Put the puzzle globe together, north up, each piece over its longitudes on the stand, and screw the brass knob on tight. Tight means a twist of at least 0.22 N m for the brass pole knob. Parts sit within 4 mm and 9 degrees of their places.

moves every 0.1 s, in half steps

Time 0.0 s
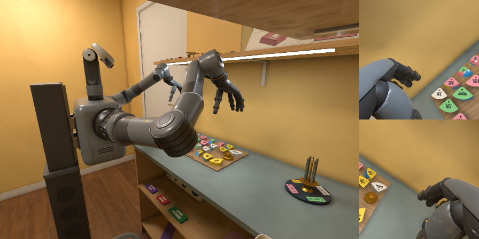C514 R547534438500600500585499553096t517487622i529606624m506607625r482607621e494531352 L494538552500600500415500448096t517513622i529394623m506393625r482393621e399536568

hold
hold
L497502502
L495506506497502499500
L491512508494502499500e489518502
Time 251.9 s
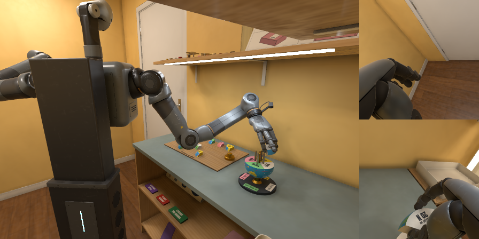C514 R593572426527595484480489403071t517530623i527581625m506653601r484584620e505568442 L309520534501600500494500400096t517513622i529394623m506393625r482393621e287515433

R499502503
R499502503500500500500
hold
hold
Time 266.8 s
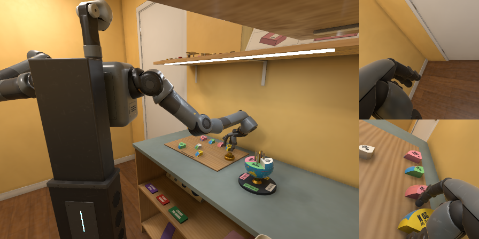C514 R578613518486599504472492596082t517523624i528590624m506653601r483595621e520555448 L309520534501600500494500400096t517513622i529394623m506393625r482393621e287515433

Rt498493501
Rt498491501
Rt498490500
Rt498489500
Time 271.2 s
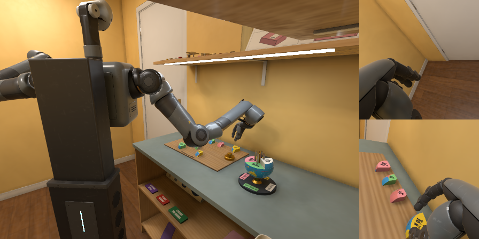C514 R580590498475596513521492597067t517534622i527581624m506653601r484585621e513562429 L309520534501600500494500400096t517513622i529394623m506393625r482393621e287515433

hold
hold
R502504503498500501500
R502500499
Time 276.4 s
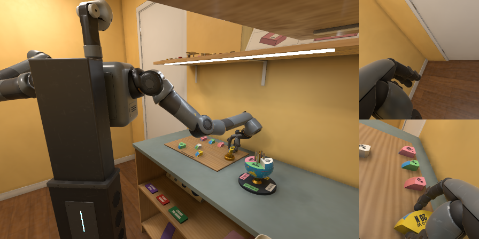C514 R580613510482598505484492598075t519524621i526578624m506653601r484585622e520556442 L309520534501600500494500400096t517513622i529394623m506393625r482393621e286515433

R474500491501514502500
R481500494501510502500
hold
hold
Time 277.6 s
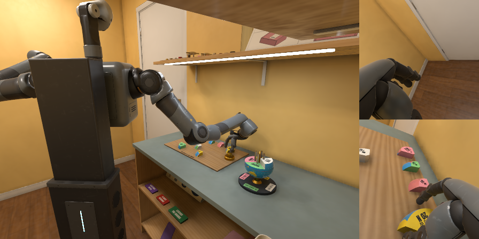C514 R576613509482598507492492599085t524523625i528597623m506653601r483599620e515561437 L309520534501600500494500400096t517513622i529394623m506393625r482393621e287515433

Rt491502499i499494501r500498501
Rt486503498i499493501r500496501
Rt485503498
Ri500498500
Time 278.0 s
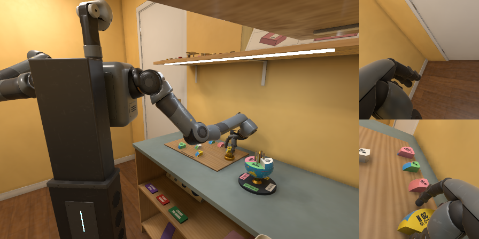C514 R576613509482598506492492599079t510526623i528591624m506653601r483596621e515561437 L309520534501600500494500400096t517513622i529394623m506393625r482393621e287515433

Rt499500500
Rt510497502
Rt515497502
Rt515497501
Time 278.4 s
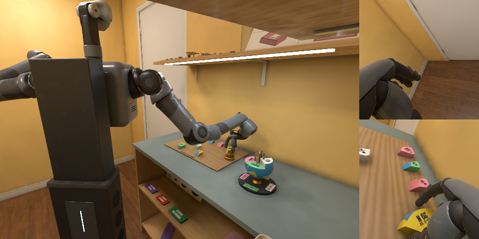C514 R576613509482598506492492599080t515525624i528590624m506653601r483595621e515561437 L309520534501600500494500400096t517513622i529394623m506393625r482393621e287515433

Rt516498500
R500500500499500503500
R500500500498500508500t499500500
R502498499499500513500t490501500
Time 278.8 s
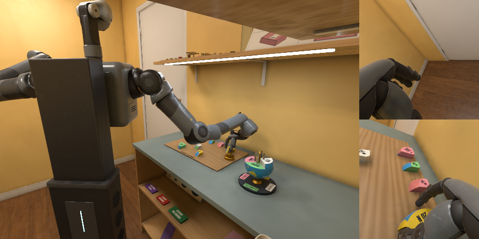C514 R576613509479598506492492599082t529523624i528590624m506653601r483595621e515561438 L309520534501600500494500400096t517513622i529394623m506393625r482393621e287515433

R502498499499500513500t489501500
R501498502500500510500t493501500
hold
hold
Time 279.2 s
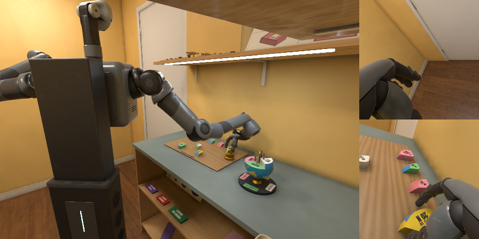C514 R576613509472596505492492599081t518524624i528590624m506653601r483595621e518559440 L309520534501600500494500400096t517513622i529394623m506393625r482393621e287515433

Rt499500500
hold
Rt499504500i499491501r501490500
Rt499505499
Ri499493500
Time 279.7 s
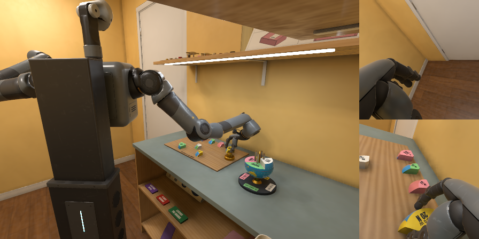C514 R576613509472596505492492599074t517527624i527583625m506653601r484587621e518559440 L309520534501600500494500400096t517513622i529394623m506393625r482393621e287515433

hold
Rt501504499i500496499r500497499
Rt501505499i500495499
Rt502507499i500495500r500496499
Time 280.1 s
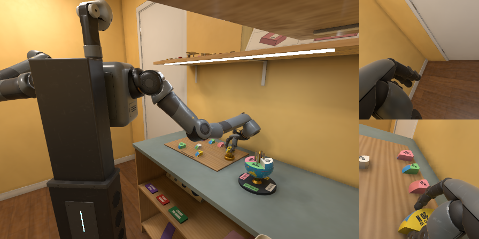C514 R576613509472596505492492599073t517528624i527581624m506653601r484584621e518559440 L309520534501600500494500400096t517513622i529394623m506393625r482393621e287515433

Rt502508499i500495500
Rt502510498r500498500
Rt501510498i499494501r500500501
hold
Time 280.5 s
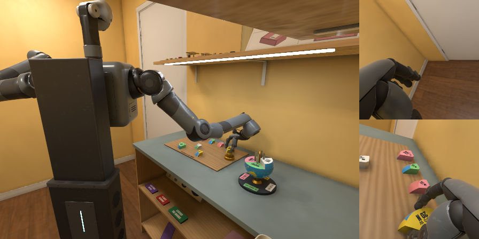C514 R576613509472596506492492599071t517530624i527582625m506653601r484585621e518559440 L309520534501600500494500400096t517513622i529394623m506393625r482393621e287515433

hold
hold
R500498500
R500492500
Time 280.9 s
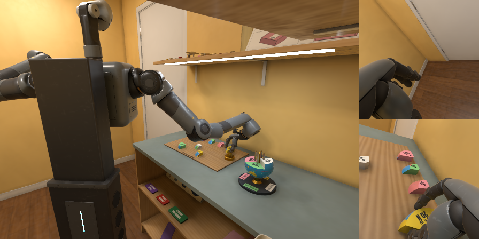C514 R576612509472596506492492599071t517530624i527582626m506653601r484585621e518559440 L309520534501600500494500400096t517513622i529394623m506393625r482393621e287515433

R500484500
R500478500
R499480498
R499488498
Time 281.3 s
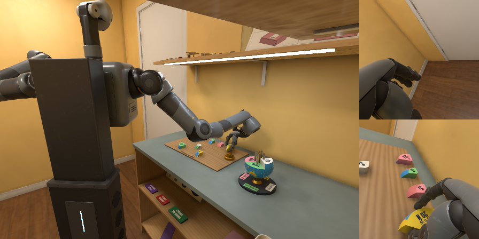C514 R576609509472596505492492599071t517530624i527582626m506653601r484585621e518559439 L309520534501600500494500400096t517513622i529394623m506393625r482393621e287515433

R500494500
hold
hold
hold
R500492500
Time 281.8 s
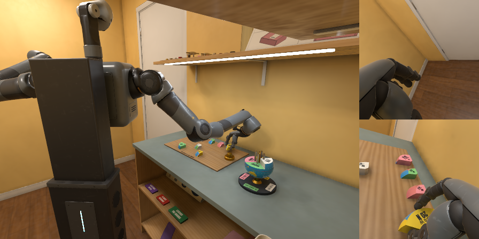C514 R576608509472596505492492599071t517530624i527582626m506653601r484585621e518559439 L309520534501600500494500400096t517513622i529394623m506393625r482393621e287515433

R501484497500502500500
R502470482501512502500
R503454466501524502500
R506436442500540500500
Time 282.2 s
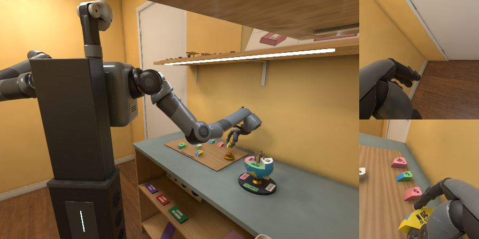C514 R576602505472596509502492600071t517530624i527582626m506653601r484585621e515561433 L309520535501600500494500400096t517513622i529394623m506393625r482393621e287515433

R507424422502554499500e446532433
R509416407503564501500e434532436
R511416400503570501500
R512420397503574501500
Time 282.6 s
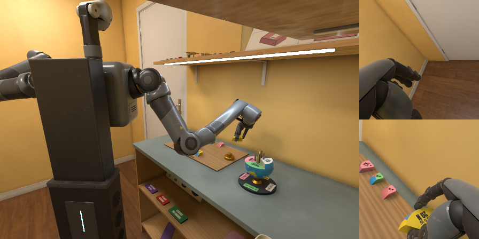C514 R579584486480596522547490588071t517530624i527582626m506653601r484585621e502567419 L309520534501600500494500400096t517513622i529394623m506393625r482393621e287515433

R512430397503574501500
R512446397502576499500
R511462396502578499500e436520495
R512480394502578499500e438520509
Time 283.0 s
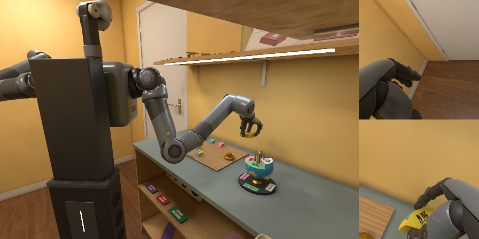C514 R582571463497595531588488546071t517531624i527582626m506653601r484585621e488571413 L309520534501600500494500400096t517513622i529394623m506393625r482393621e287515433

R512494397501576497500e444518517
R512504404499572498500
R510508413499566498500
R507508437499550498500
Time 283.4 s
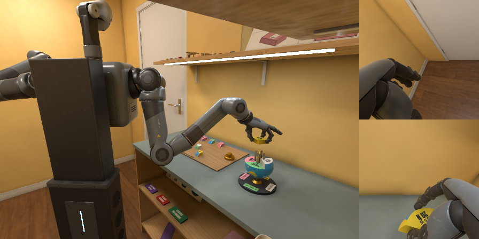C514 R585570442515595529599486494071t517531624i527582626m506653601r484585621e477574417 L309520534501600500494500400096t517513622i529394623m506393625r482393621e287515433

R506510459500532500500
R504512481500516500500
R501510494
hold
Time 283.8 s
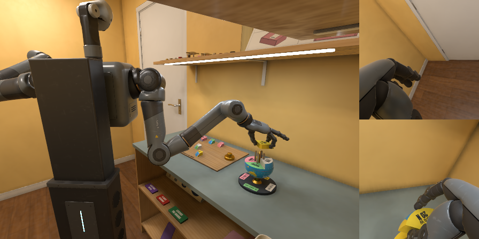C514 R586572436520594526597486478071t517531624i527582626m506653601r484585621e475575420 L309520534501600500494500400096t517513622i529394623m506393625r482393621e287515433

R500502500498500501500
hold
R501500502
hold
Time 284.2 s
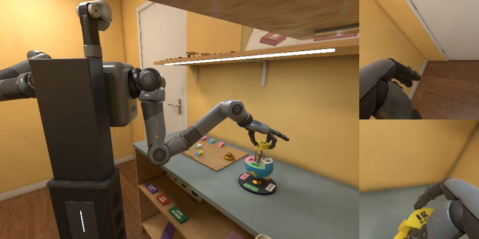C514 R586573436520595526597486478071t517531624i527582626m506653601r484585621e475575420 L309520534501600500494500400096t517513622i529394623m506393625r482393621e287515433

hold
R500504500
R503508501
R504510502
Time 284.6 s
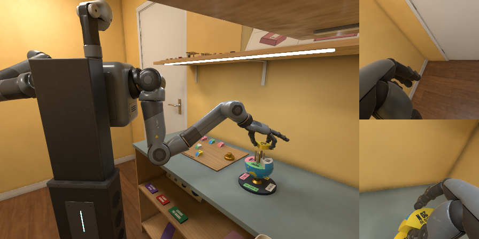C514 R586573436520595526597486479071t517531624i527582626m506653601r484585621e475575420 L309520534501600500494500400096t517513622i529394623m506393625r482393621e287515433

R503512501
R500512500
R500512500
R500516500
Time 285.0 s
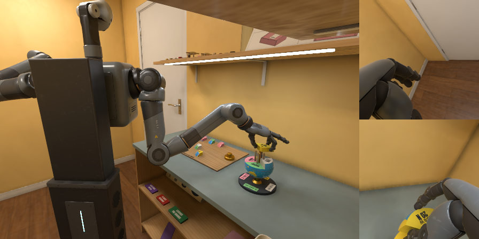C514 R586576436519595526597486479071t517531624i527582626m506653601r484585621e474575420 L309520534501600500494500400096t517513622i529394623m506393625r482393621e287515433

R500522500
R500526500500498500500e487496485
R500528500e486492469
R500522500e488494469
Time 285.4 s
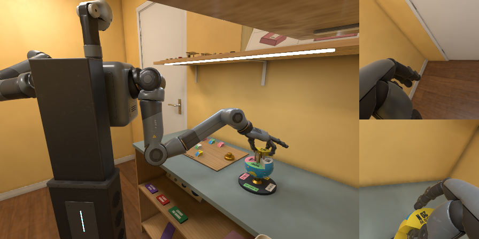C514 R586582436519595525597486480071t517531624i527582626m506653601r484585621e471575417 L309520534501600500494500400096t517513622i529394623m506393625r482393621e287515433

R500512500e492496478
hold
hold
R500500500
hold
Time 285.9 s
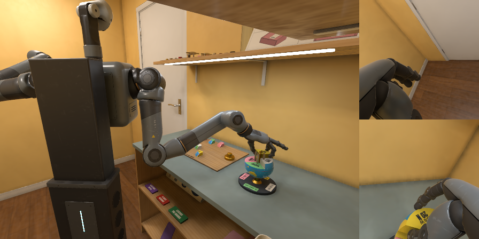C514 R586583436519595526597486479071t517531624i527582626m506653601r484585621e471574415 L309520534501600500494500400096t517513622i529394623m506393625r482393621e287515433

R500500500t500492500i501508500r499508500
Rt500480498i501513499r499514499
Rt501480498i502516498r498516498
Rt500489499i501505499r499508499
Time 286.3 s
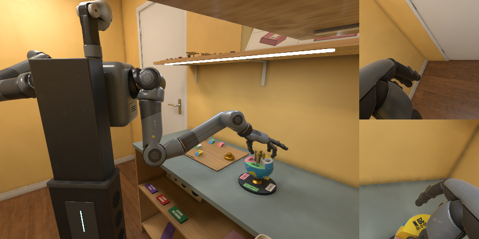C514 R586583436519595526597486479092t517515623i528594625m506653601r483598621e471574415 L309520534501600500494500400096t517513622i529394623m506393625r482393621e287515433

Rt499503501i500497500r500499500
Rt499508501i499494500r500495501
Rt500508501i500496500
Ri500498500
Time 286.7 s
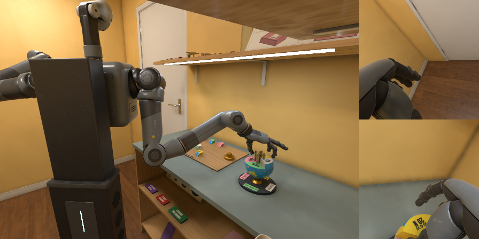C514 R586583436519595526597486479086t517519623i528591625m506653601r483597621e471574415 L309520534501600500494500400096t517513622i529394623m506393625r482393621e287515433

Rr500499500
hold
hold
R500490500
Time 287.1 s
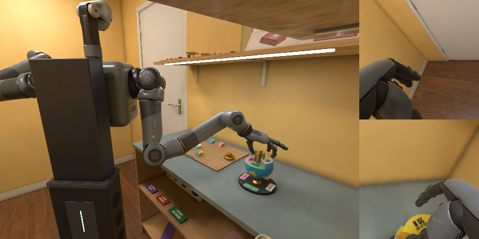C514 R586583436519595526597486479084t517521624i528590625m506653601r483596621e471574415 L309520534501600500494500400096t517513622i529394623m506393625r482393621e287515433

R498476501
R497460507500496500500
R494450516500490500500
R488450540498478501500
